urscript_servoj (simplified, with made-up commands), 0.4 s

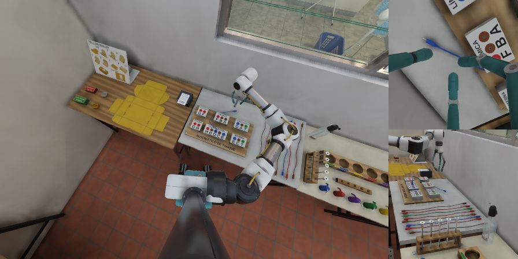R joints 78 45 -73 93 81 -100 -54, 630 -279 200, 0 -2 -100, -18 98 -2, 34, tips 0 -40 200, 13 7 200, -13 8 199. Torso joints 410. Base. Camera 44 -4 1107, 36 3 -93, 8 -100 0
servoj([1.3662, 0.7851, -1.2700, 1.6230, 1.4054, -1.7433, -0.9468])
rq_move(206)
set_thumb([0.000, -0.040, 0.200])
set_index([0.013, 0.007, 0.200])
set_middle([-0.013, 0.008, 0.199])
set_torso([0.410])
set_base([0.000, 0.000, 0.0000])

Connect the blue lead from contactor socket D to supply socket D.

servoj([1.2542, 0.7142, -1.3235, 1.4042, 1.2837, -1.5734, -1.0677])
set_base([0.000, 0.000, -0.0001])
